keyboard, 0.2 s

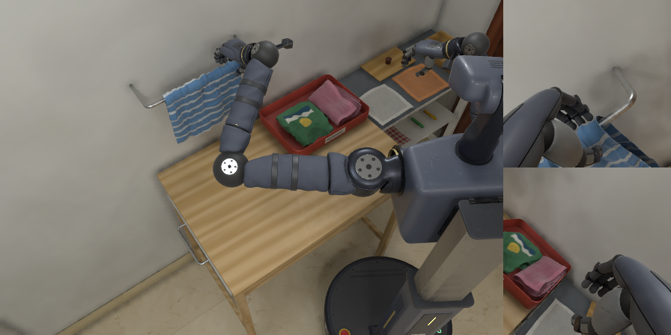R 467 975 1080, -20 96 19, -70 -28 66, 39, tips 15 19 124, 21 74 125, 4 74 125, -13 75 122, -28 77 110. L -125 841 995, -32 92 24, 51 38 -78, 37, tips 15 -21 125, 21 -73 125, 4 -73 125, -12 -73 122, -28 -75 109. Base. Camera 2099, -7 81 58, 100 8 0

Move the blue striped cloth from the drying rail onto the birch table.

L> x9 thumb 0 -2 0 index 0 2 0 middle 0 2 0 ring 0 2 0 little 0 2 0
